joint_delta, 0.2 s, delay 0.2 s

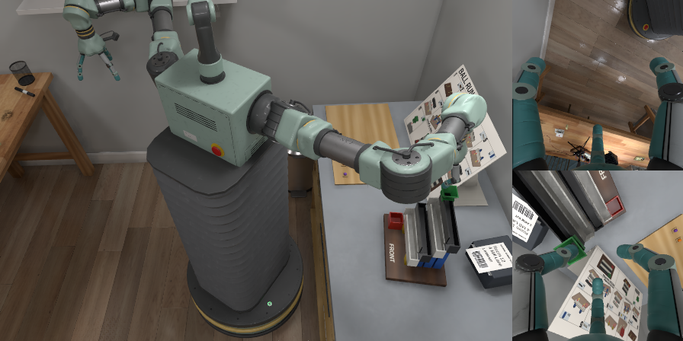R joints 50 114 -54 109 -107 100 95, 237 -592 257, 1 0 -100, 59 81 0, 60, tips 0 -38 146, 33 19 147, -33 19 147. L joints 100 41 72 115 -61 -119 -28, 49 607 280, 0 0 -100, 0 -100 0, 142, tips 0 82 147, 71 -41 147, -71 -41 147. Torso joints 420. Base. Camera -608 -653 1170, 49 42 -77, 58 -81 -7

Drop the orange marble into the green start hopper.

R499496510514499505516501t500500500i500501500m500500500 L500500500500500500500500
